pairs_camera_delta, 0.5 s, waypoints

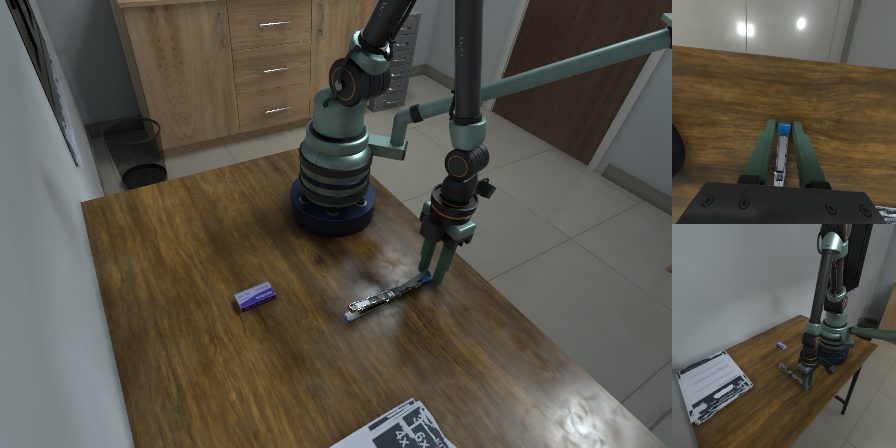R 168 85 725, -6 75 66, 52 59 -62, 25. Camera 552, 6 -75 -66

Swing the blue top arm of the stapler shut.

position x=+0 y=+3 z=+3 rotation rx=-0.5 ry=-0.5 rz=-0.5 grip=-6
